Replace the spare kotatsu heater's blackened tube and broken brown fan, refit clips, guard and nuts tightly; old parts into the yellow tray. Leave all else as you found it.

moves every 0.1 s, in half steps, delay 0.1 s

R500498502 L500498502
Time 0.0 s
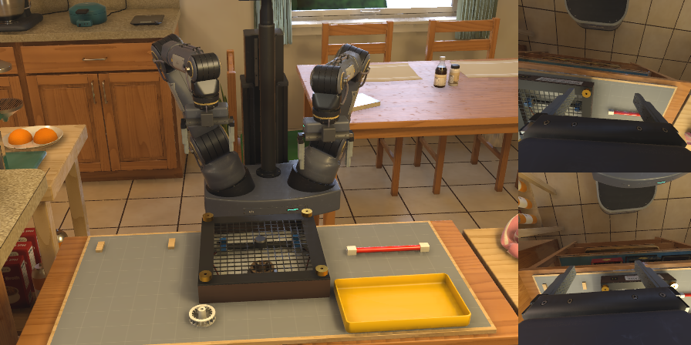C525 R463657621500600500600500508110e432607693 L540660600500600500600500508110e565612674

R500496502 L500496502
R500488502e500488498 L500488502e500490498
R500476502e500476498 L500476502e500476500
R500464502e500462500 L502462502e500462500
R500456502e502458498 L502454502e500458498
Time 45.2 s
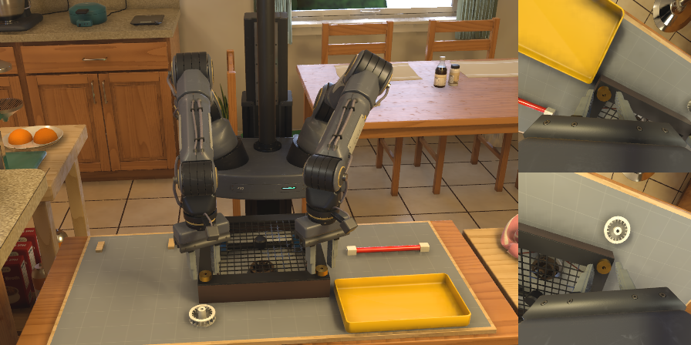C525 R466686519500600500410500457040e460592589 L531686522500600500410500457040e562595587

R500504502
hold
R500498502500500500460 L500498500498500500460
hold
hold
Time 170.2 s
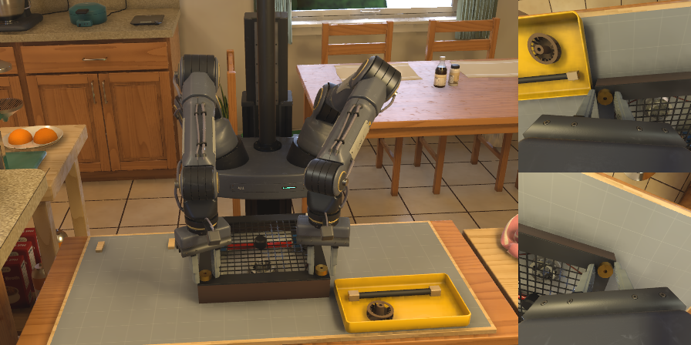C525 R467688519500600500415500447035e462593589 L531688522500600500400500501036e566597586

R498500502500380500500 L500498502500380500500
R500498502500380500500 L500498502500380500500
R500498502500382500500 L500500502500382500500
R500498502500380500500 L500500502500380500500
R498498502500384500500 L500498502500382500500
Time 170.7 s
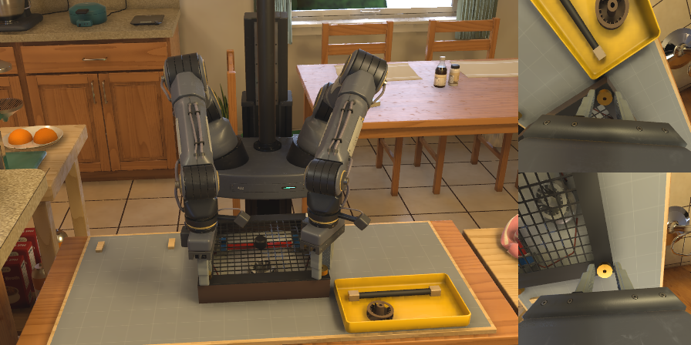C525 R467688519500600500505500400035e455593589 L531688522500600500451500413036e558593587

R500498502500382500500 L500498502500382500500
R500500502500382500500 L498498502500382500500
R500500502500380500500 L500500504500380500500
R500498502500382500500 L500498502500382500500
R502498502500382500500 L500498502500382500500
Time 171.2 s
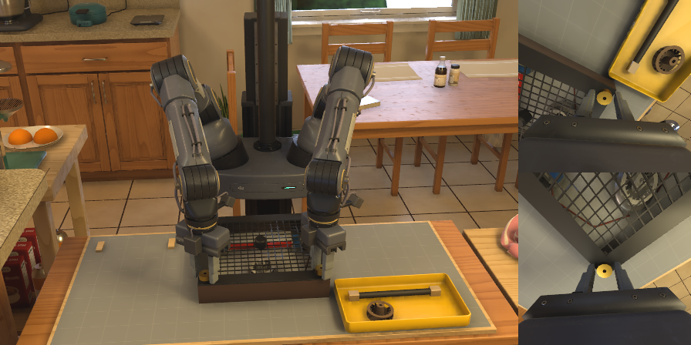C525 R467688519500600500590500456035e448595588 L531688522500600500552500415036e551591589

R500498502500382500500 L500498502500382500500
R500498502500382500500 L500500502500382500500
R500498502500380500500 L500498502500380500500
R500500502500382500500 L500498502500382500500
R500500502500382500500e476522494 L500498502500384500500
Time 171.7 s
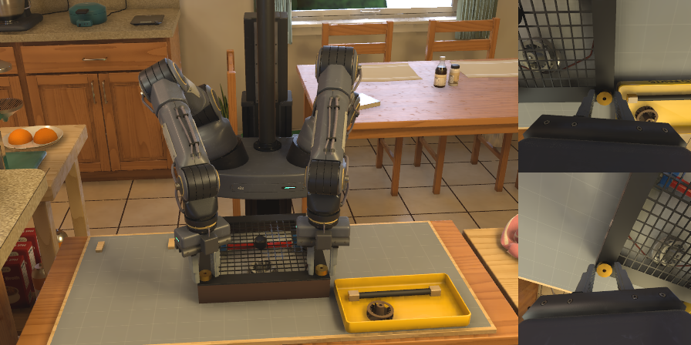C525 R467688519500600500582500558035e442597587 L531688522500600500600500506036e543590590

R500498502500380500500 L500500502500380500500
R500498502500380500500 L500498502500380500500e460508505
R500498502500390500487 L502498502500390500487
R500498502500430500500 L500498502500432500500
L500500502500472502500
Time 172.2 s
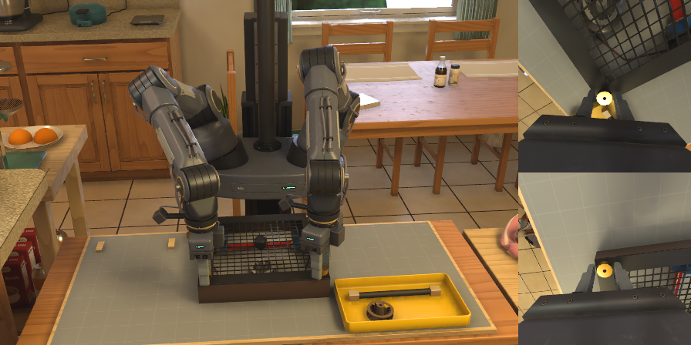C525 R467688519500600500500500600035e436601586 L531688522500600500553500585036e534591591

hold
L502500502500500500500
hold
L502500502500500500496
R500500502498500500496
hold
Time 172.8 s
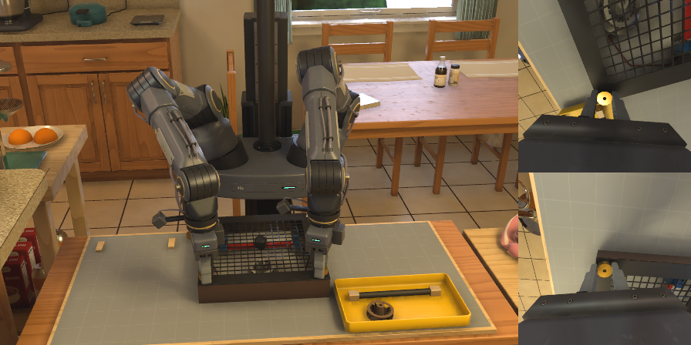C525 R467688519500600500479500598025e435602586 L531688522500600500534500594026e533591592

hold
R500500502500548500500 L502500502500548500500
R500500502500594500500 L502500502500596500500
R500500502500618500500 L502500502500618500500
R500500502500620500500 L502500502498618500500
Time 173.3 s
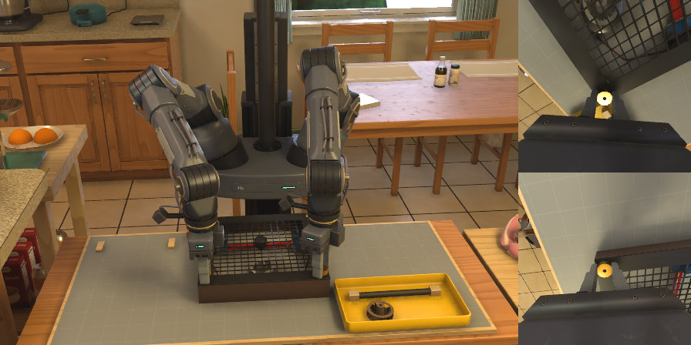C525 R467688519500600500500500600025e437600586 L531688522500600500553500584026e536591591

R500500502500620502500 L502500502498620500500
R500500502500620500500e520496499 L500500502500620500500
R500500502500618500500 L500500502500618500500
R500500502500620500500 L500500502500618500500
R500500502500618500500 L500500502500618500500
